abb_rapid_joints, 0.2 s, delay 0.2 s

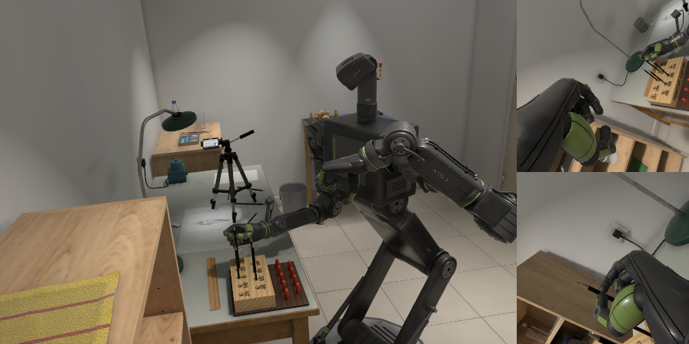R joints -10 4 -11 109 38 2 61, 492 -101 184, 64 73 21, 75 -66 0, 0, tips 18 37 106, 19 52 108, 7 45 63, -10 43 56, -22 42 51. L joints 51 76 -11 119 111 -76 -25, 390 274 417, 34 -12 -93, -40 88 -26, 10, tips 18 -29 106, 18 -64 108, 7 -44 74, -10 -40 66, -21 -39 60. Torso joints 412. Base. Camera 952 1002 837, -43 -83 -34, -87 48 -8
T_ROB_R: MoveAbsJ [-10.2,3.7,-11.5,109.1,38.1,1.9,60.6], vmax, fine, tool0;
T_ROB_R: g_MoveTo 0.0;
T_ROB_R: Set_thumb [17.6,36.9,106.2];
T_ROB_R: Set_index [19.2,51.8,108.4];
T_ROB_R: Set_middle [6.6,44.7,63.0];
T_ROB_R: Set_ring [-10.1,42.8,56.3];
T_ROB_R: Set_little [-21.9,41.8,51.1];
T_ROB_L: MoveAbsJ [50.7,76.1,-10.7,118.7,111.2,-76.4,-25.3], vmax, fine, tool0;
T_ROB_L: g_MoveTo 9.5;
T_ROB_L: Set_thumb [17.7,-29.5,106.4];
T_ROB_L: Set_index [17.9,-64.2,107.5];
T_ROB_L: Set_middle [6.5,-43.8,74.1];
T_ROB_L: Set_ring [-9.7,-40.1,66.0];
T_ROB_L: Set_little [-21.0,-38.7,59.6];
Set_torso [412.4];
Set_base [0.0,0.0,0.0];

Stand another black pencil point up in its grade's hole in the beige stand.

T_ROB_R: MoveAbsJ [-9.2,4.6,-11.8,107.6,38.5,2.8,61.1], vmax, fine, tool0;
T_ROB_R: Set_thumb [19.5,47.0,102.0];
T_ROB_R: Set_index [22.0,39.5,98.9];
T_ROB_R: Set_middle [6.5,44.0,63.6];
T_ROB_R: Set_ring [-10.6,42.6,56.2];
T_ROB_R: Set_little [-21.5,41.7,51.4];
T_ROB_L: g_MoveTo 9.8;
T_ROB_L: Set_thumb [17.7,-29.2,106.3];
T_ROB_L: Set_index [17.9,-64.1,107.5];
T_ROB_L: Set_middle [6.5,-43.3,73.7];
T_ROB_L: Set_ring [-9.8,-40.1,66.1];
T_ROB_L: Set_little [-20.7,-38.7,59.6];
Set_base [-0.1,-0.1,0.0];
